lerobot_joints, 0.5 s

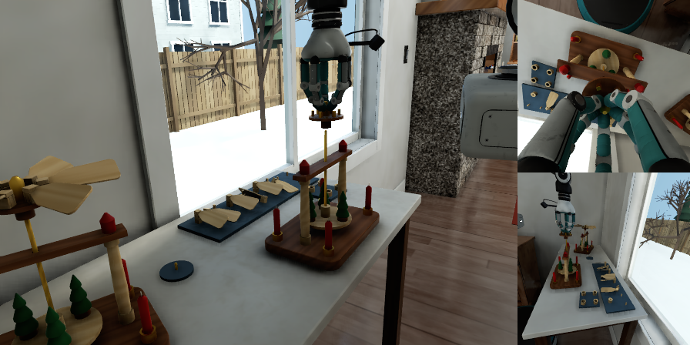R joints 8 1 134 0 45 -51, 419 -45 313, 0 1 -100, 74 68 0, 10, tips 0 -12 146, 13 -4 146, 8 12 147, -8 11 147, -11 -4 147. Torso joints 744. Base. Camera 178 709 423, 46 -83 -31, -88 -46 -5
{"j1.pos": 7.6, "j2.pos": 1.2, "j3.pos": 133.7, "j4.pos": 0.5, "j5.pos": 45.0, "j6.pos": -50.6, "grip.pos": 6, "thumb_x.pos": 0.0, "thumb_y.pos": -11.8, "thumb_z.pos": 146.4, "index_x.pos": 12.9, "index_y.pos": -4.1, "index_z.pos": 145.7, "middle_x.pos": 8.1, "middle_y.pos": 11.8, "middle_z.pos": 146.7, "ring_x.pos": -7.5, "ring_y.pos": 10.6, "ring_z.pos": 146.5, "little_x.pos": -11.2, "little_y.pos": -3.6, "little_z.pos": 146.7, "t1.pos": 743.9, "forward.pos": 0.0, "left.pos": 0.0, "turn_left.pos": 0.0}

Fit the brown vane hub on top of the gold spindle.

{"j1.pos": 7.8, "j2.pos": 2.3, "j3.pos": 133.5, "j4.pos": 0.4, "j5.pos": 44.0, "j6.pos": -47.8, "grip.pos": 0, "thumb_x.pos": 0.0, "thumb_y.pos": 3.9, "thumb_z.pos": 137.6, "index_x.pos": -5.1, "index_y.pos": 3.6, "index_z.pos": 132.8, "middle_x.pos": -5.1, "middle_y.pos": -6.6, "middle_z.pos": 133.0, "ring_x.pos": 3.8, "ring_y.pos": -8.1, "ring_z.pos": 133.3, "little_x.pos": 9.9, "little_y.pos": 2.7, "little_z.pos": 132.6, "t1.pos": 743.9, "forward.pos": 0.1, "left.pos": 0.0, "turn_left.pos": 0.0}
